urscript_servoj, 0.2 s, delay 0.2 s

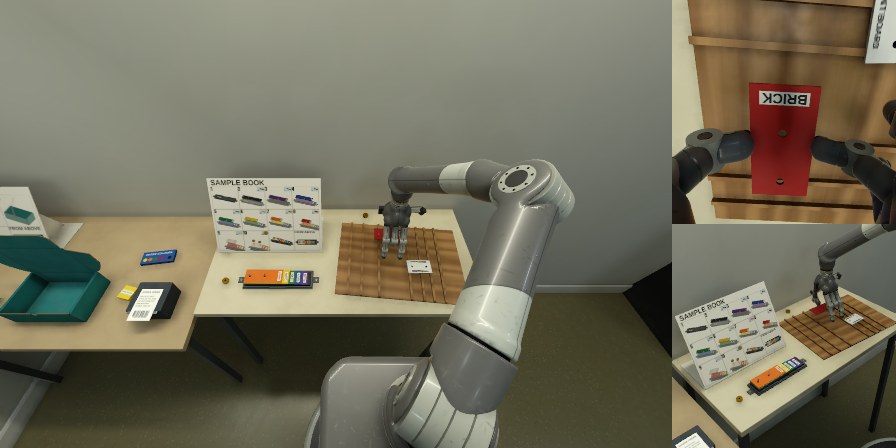R joints 36 63 46 89 142 -62 50, 667 -56 74, 0 0 -100, -100 7 0, 46, tips 0 -37 160, 30 95 176, 0 32 160, -30 95 176. Torso joints 884. Base. Camera 17 157 900, 65 0 -76, 1 -100 0
servoj([0.6309, 1.1030, 0.8092, 1.5481, 2.4812, -1.0744, 0.8745])
rq_move(178)
set_thumb([0.000, -0.037, 0.160])
set_index([0.030, 0.095, 0.176])
set_middle([0.000, 0.032, 0.160])
set_ring([-0.030, 0.095, 0.176])
set_torso([0.884])
set_base([0.000, 0.000, 0.0000])

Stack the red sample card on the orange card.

servoj([0.5064, 1.0528, 0.8093, 1.6756, 2.4473, -1.0138, 1.0553])
rq_move(203)
set_thumb([0.000, -0.032, 0.158])
set_middle([0.000, 0.024, 0.157])
set_ring([-0.030, 0.096, 0.176])
set_base([0.000, 0.000, -0.0002])
